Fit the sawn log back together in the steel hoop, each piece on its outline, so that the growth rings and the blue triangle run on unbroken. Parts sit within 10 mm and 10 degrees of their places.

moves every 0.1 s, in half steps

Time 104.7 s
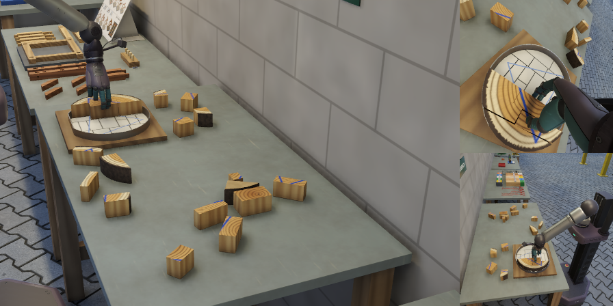C526 R390704773489596527536529411044t515517624i524576626m506576625r490540566l479539559e321590755

R497470504467500487500
R495462505456500482500
R495462505456500482500
R498472502468500485500
R500482500481500491500
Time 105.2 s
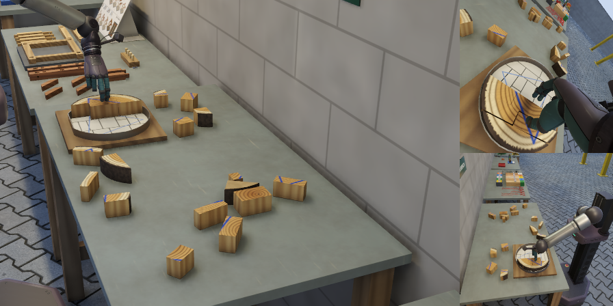C526 R390698773499600502537503407044t515517624i524576626m506576625r490540566l479539559e313598760

hold
hold
hold
hold
B500499500
B500493503
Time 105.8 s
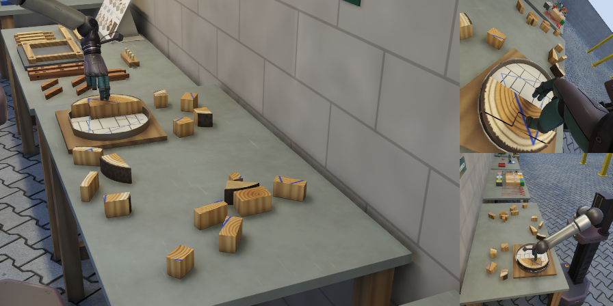C526 R390698773500600500537500407044t515517624i524576626m506576625r490540566l479539559e312599760

B499482507
B497468512
B496456517
B496447521
B495441523
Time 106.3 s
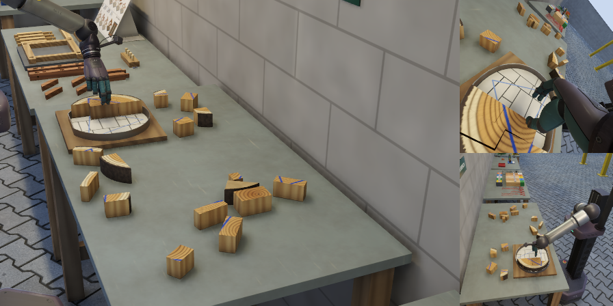C526 R393698760500600500542500409044t515517624i524576626m506576625r490540566l479539559e316599744

B495438524
B495438524
B496440524
B496446522
B496454518
